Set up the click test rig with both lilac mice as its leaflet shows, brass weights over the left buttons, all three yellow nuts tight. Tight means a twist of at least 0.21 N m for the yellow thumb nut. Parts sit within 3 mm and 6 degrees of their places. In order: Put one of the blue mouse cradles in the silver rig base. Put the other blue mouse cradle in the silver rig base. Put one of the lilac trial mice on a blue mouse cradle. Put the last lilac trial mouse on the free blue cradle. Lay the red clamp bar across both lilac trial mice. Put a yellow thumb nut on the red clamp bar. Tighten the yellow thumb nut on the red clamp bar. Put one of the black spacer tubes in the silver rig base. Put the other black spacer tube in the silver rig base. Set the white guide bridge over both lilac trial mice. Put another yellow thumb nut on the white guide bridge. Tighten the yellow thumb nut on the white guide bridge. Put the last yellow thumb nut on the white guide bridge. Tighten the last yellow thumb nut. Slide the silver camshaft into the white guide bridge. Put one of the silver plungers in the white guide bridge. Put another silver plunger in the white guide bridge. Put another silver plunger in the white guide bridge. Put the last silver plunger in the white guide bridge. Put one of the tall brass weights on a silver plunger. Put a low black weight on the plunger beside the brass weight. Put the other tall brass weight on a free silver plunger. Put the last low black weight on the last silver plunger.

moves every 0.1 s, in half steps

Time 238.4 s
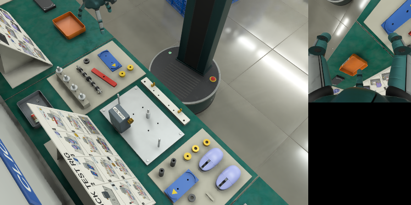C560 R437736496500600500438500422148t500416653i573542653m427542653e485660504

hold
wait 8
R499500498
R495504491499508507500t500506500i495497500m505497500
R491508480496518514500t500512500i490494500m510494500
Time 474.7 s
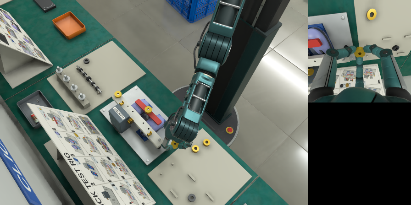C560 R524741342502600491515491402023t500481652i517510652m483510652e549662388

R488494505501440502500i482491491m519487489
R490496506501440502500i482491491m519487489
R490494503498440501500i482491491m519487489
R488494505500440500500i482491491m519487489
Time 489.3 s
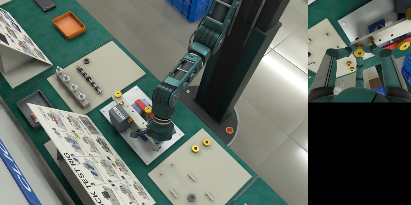C560 R510742347503599510523489597024t500480652i518510652m482510652e550677412

R503496500500474500500t500499500i501501500m499501500
R503496500500438500500t500499499i501501499m498501499
R501496502500404500500t500498499i501501499
R500498500500390500500m498501500
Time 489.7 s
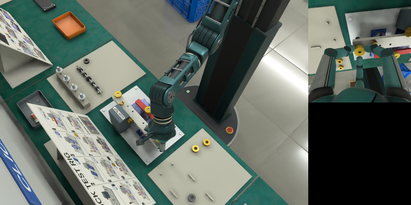C560 R510741347498599511479489597029t500477652i519511652m480511652e547676411

R500498500500388500500i501501500
R500500500500386500500t500499500i501501500
R498500501500386497500m499501500
R498500501500386497500t500499501i501501501
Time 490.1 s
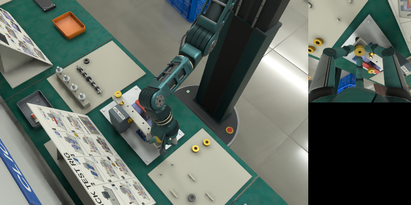C560 R510741347490599505413489548032t500476652i521512652m479512652e540670404

R498498501500388500500
R500498500500388500500
R500500500502388499500t500499500i501500500m499500501
R500500500502386499500
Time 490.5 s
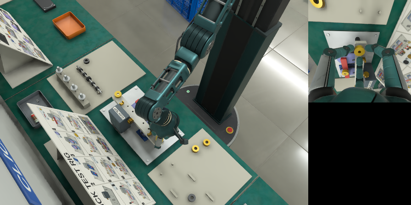C560 R510741347490599496406489466034t500475653i522513653m478513652e536662394

R500498500500386500500
R500498500500388500500
R500500500501388502500
R500500500501386502500
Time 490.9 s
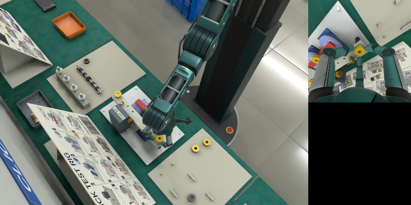C560 R510741347497599490464489407035t500474653i522513652m478513653e538659389

R500500500500386500500
R499500498500388500500
R499500498498388501500
R500500500498386501500
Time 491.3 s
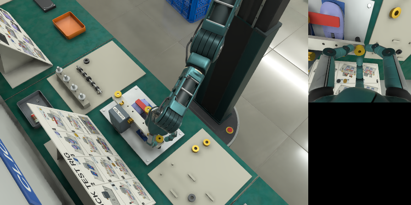C560 R509741347506599491546489412035t500474653i522513652m478513653e544665393

R502500499500386503500
R502500499500388503500
R500502500500388500500
R500502500500386500500
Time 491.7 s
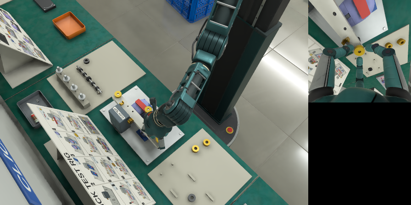C560 R510741347511599498597489478035t500474653i522513652m478513653e550673402

R500504500500388500500
R500504500499388498500
R500504500497394500500
R500502500497434503500
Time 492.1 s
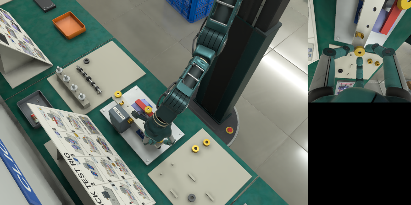C560 R510742347509599507581489557035t500474653i522513652m478513653e552677410

R500500500498478501500
hold
hold
hold
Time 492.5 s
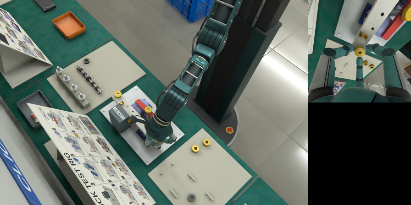C560 R510742347508599507576490565035t500474653i522513652m478513653e552677411

hold
R500500503
hold
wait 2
Rt500505500i496498500m505497500
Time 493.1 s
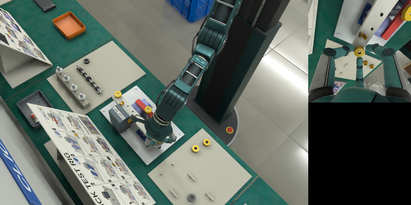C560 R510742347508599507576490565035t500474653i522513652m478513653e552677411

hold
R501500502500506500500t500505500i496498500m505497500
R501500502500514500500t500501500i496497500m505497500
R501502502500534500500i496497500m501499499
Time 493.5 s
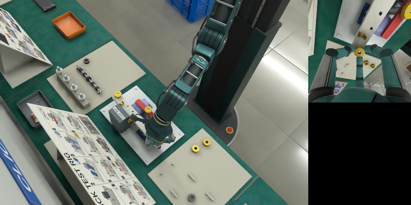C560 R510742347508599506579490561026t500478653i518511653m482510653e552677411

R500502503502558499500t500505498i496498498m505497497
R500500500502582499500t500511495i490494494m512493493
R500500500500600500500t500517492i484491490m519489489
R500500500501608502500i483490490m520488489
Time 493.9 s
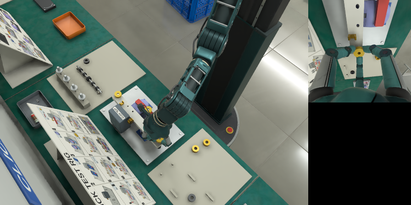C560 R510742347511599501599489508023t500479652i516510652m483510652e552675406

R500498500501610502500t500516493m520488489
R500498500500610500500m520488489
R500498500500608500500m520488489
R498498501500608500500m520488489
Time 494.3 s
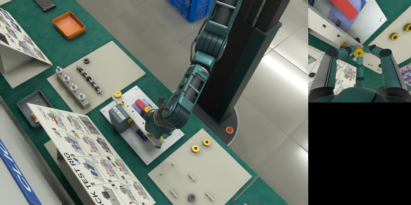C560 R510742347508599493573489432023t500480652i516509652m483510652e548669397

R498498501500610500500
R500498500502610499500
R498498501502610499500
R498498501499608498500
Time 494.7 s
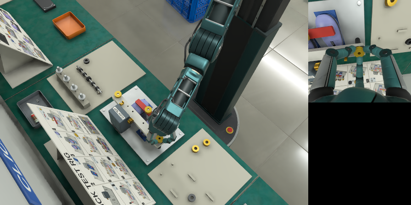C560 R510742347499599490499490401023t500480652i516509652m483510652e541661390

R498498501499610498500
R498498501499610498500
R500498503499610498500
R500498503499610498500
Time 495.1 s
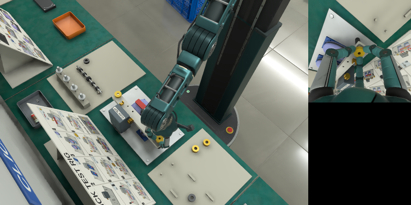C560 R510742347492599493427489433023t500480652i517510652m483510652e536659390

R500498503499610498500
R500498503497610500500
R500498503497610500500
R501498502497610500500
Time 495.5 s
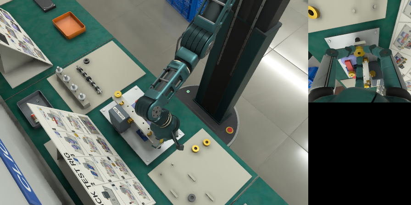C560 R510742347489599502401489508023t500480652i517510652m483510652e537665398

R501500502498610501500
R501500502498610501500
R501498502497612500500
R501498502496612501500
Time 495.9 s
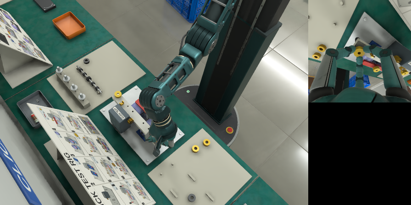C560 R510742347494599510439489578023t500480652i517510652m483510652e543672407

R501498502497610503500
R501498502498610501500
R501498502498602501500i483490490m519488489
R502498499497564503500m519488489
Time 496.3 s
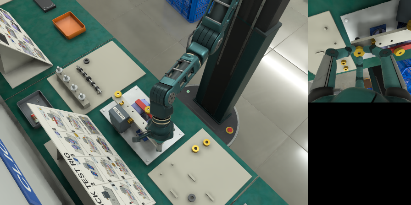C560 R510742347503599511514489598023t500479652i517510652m483510652e549676412

R502498499m519488489
R502498499500504503500m519487489
Rm519487489
Rm519487489
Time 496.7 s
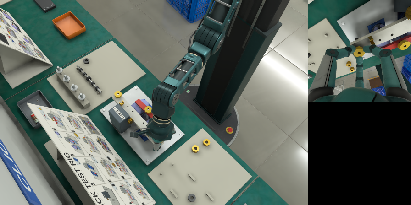C560 R510742347503599511524489596023t500480652i517510652m483510652e550677412

Rt500512495i487492493m514490492
Rt500504499i495497498m505497498
R502498499498496501500t500499500i501500500m499500500
R502498499498488501500t500499500
R502496499500474500500t500499500i501501500m499501500
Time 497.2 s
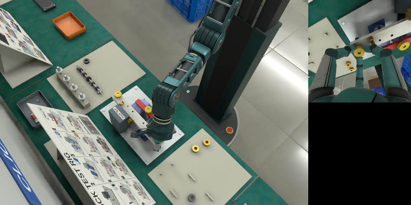C560 R510742347502599511520489597027t500477653i518511652m482511653e550677412

R502496499500438500500t500498499i501501499m498501499
R503496500500404500500t500497499i503501499m497502499
R501498502499390498500m497501500
R497498500499388498500t500499500
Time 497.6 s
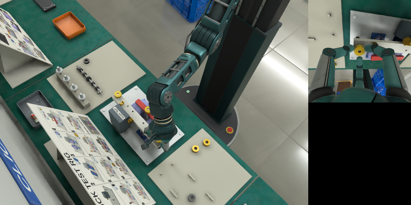C560 R510741347496599510460489591032t500474652i521512652m479512652e546675409

R499498498499386498500m498501500
R500500500500386500500i501500501m499501500
R500500500500388500500
R500500500500388500500
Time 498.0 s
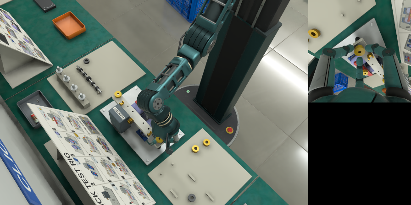C560 R510742347489599503405489529034t500474652i522513652m478513652e539668402

R498498501502386499500
R498498501502386499500
R500498500500388500500
R500500500500388500500
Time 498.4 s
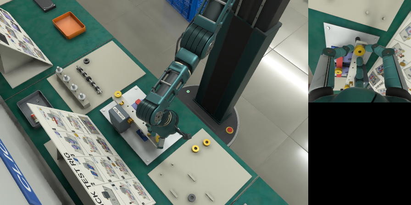C560 R510741347491599494416489447034t500474652i522513652m478513652e536661393

R500500500502386499500
R500498500501388502500
R502500499501388502500
R500500500500388500500
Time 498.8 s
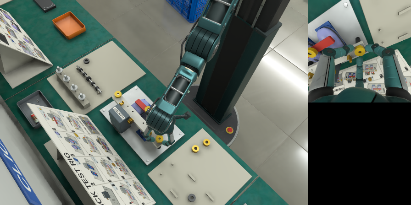C560 R510741347498599490485489402034t500474652i522513652m478513652e540660390

R499500498500386500500
R500500500500386500500
R500500500500386503500
R500500500498388501500
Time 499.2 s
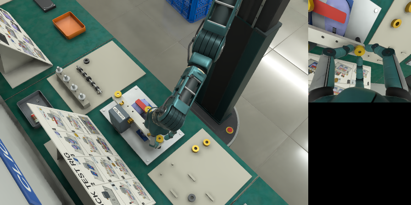C560 R510741347507599492565489424034t500474652i522513652m478513652e546667396

R502500499500388500500
R500502500500388500500
R500502500498388501500
R500504500498388501500
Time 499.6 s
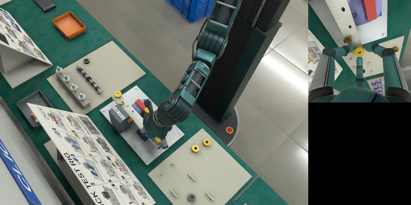C560 R510741347511599500599489499034t500474652i522513652m478513652e551674405

R500504500498388501500
R500504500500396500500
R500502500498434501500
R500500500497476500500
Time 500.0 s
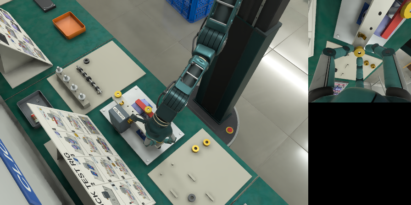C560 R510742347507599507577490563034t500474652i522513652m478513652e552677411

hold
R500500500500500500500
Rt500502500i498499500m501499500
Rt500504500i496497500m504498500
Rt500504500
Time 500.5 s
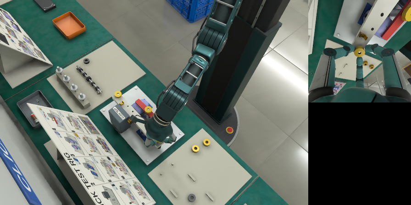C560 R510742347507600507575490565031t500476652i520512653m479512652e552677411

R501500502500506500500t500504500i496497500m504498500
R501500502500514500500t500499500i495497500m504498500
R501500502502532499500t500502499i497498499m502499499
R500500500502554499500t500508497i491495495m509495496
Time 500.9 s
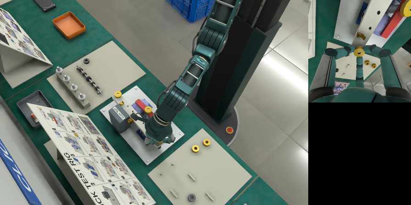C560 R510742347509599506583490555026t500477652i517510653m482511653e552677410

R500500500500580500500t500515494i484491491m516491491
R500500500500600500500t500515493i482489489m519489489
R500500500500608500500
R500500500500610500500i483490490
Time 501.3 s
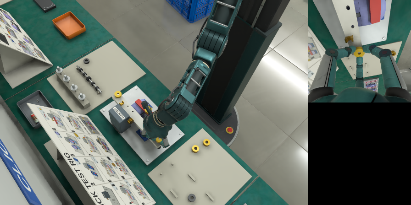C560 R510742347511599499599489489023t500480652i516509652m482510652e551674404

R500498500501610502500
R500498500503610500500
R500500500502608499500
R500498500500610500500
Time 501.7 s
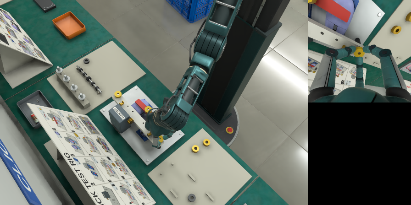C560 R510742347506599491559489420023t500480652i516509652m482510652e546667395

R500498500500610500500
R498498501500610497500
R498498501500610497500
R498498501500610497500
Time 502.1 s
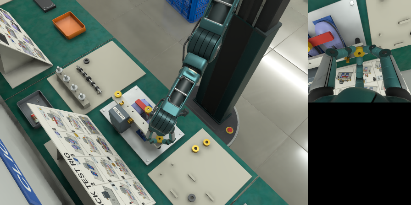C560 R510742347497599490481489402023t500480651i516509652m482510652e540660389

R498498501499610498500
R498498501499610498500
R498498501499610498500
R498500501499610498500
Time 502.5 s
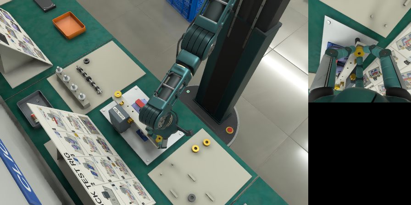C560 R510742347490599495416489447023t500480652i516509652m482510652e536660392

R500500503499610498500
R500498503499610498500
R500500503499610498500
R500500503497610500500
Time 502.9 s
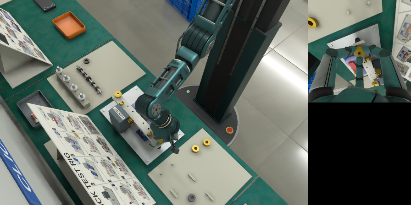C560 R510742347490599504404489526023t500480652i516509652m482510652e538667400

R500498503497610500500
R500500503497612500500
R500500503498610501500
R501498502498610501500
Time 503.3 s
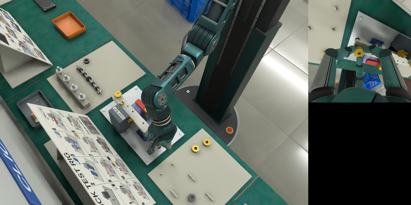C560 R510742347495599510454489588023t500480652i516509652m482510652e544674408

R501500502498610501500
R501500502498604501500
R501498502498568501500
R503498500498526501500
